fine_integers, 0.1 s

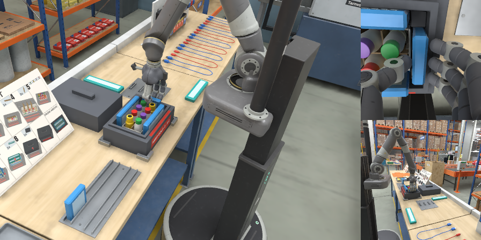R 420 131 124, 1 -6 -100, 22 -97 6, 25, tips 0 -26 176, 30 22 178, 0 22 178, -30 22 178. Base. Camera -308 1117 965, 39 -69 -61, -81 -57 12
41984,13147,12447,30597,3489,87,2533,0,-2636,17615,3034,2166,17813,0,2227,17803,-3034,2215,17837,0,0,0

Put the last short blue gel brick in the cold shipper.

41999,13087,13906,30590,3559,92,4169,0,-3416,17615,3034,3088,17812,0,3036,17801,-3034,3107,17835,1,0,2
